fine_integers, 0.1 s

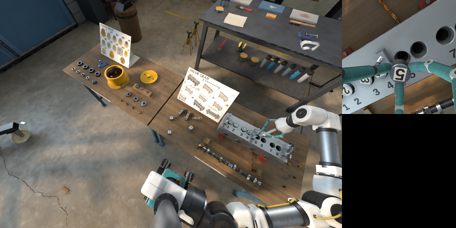R 592 -390 205, -1 7 -100, -92 -40 -2, 28, tips 0 -20 198, 19 12 199, -16 10 199. Base. Camera 96 18 1010, 39 21 -90, 46 -89 -1
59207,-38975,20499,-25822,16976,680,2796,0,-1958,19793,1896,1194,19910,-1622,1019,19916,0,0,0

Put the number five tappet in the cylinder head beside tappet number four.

59354,-39353,17831,-25921,16851,550,1327,0,342,18993,-1604,-906,18310,1753,-906,18319,8,-1,0
